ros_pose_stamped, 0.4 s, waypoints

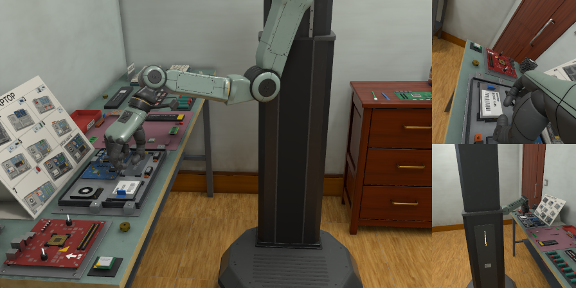R 392 -486 61, 7 -4 -100, 85 -52 8, 11, tips 22 35 129, 24 76 131, 8 54 84, -13 48 76. Base. Camera 1442 -106 618, -90 -11 -41, -11 99 -4
pose: {position: {x: 0.3918, y: -0.4859, z: 0.0608}, orientation: {x: 0.872, y: 0.487, z: 0.021, w: 0.034}}
gripper: {position: 0.0106}
thumb: {thumb_x: 0.0223, thumb_y: 0.0353, thumb_z: 0.1288}
index: {index_x: 0.0237, index_y: 0.0763, index_z: 0.1307}
middle: {middle_x: 0.0080, middle_y: 0.0536, middle_z: 0.0840}
ring: {ring_x: -0.0133, ring_y: 0.0478, ring_z: 0.0760}
base: {forward: 0.0000, left: 0.0000, turn_left: 0.000}

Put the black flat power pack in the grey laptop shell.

pose: {position: {x: 0.2789, y: -0.4871, z: 0.0676}, orientation: {x: 0.973, y: 0.229, z: 0.006, w: 0.028}}
gripper: {position: 0.0101}
thumb: {thumb_x: 0.0223, thumb_y: 0.0349, thumb_z: 0.1285}
index: {index_x: 0.0237, index_y: 0.0759, index_z: 0.1303}
middle: {middle_x: 0.0080, middle_y: 0.0531, middle_z: 0.0885}
ring: {ring_x: -0.0133, ring_y: 0.0481, ring_z: 0.0787}
base: {forward: -0.0001, left: 0.0000, turn_left: 0.000}
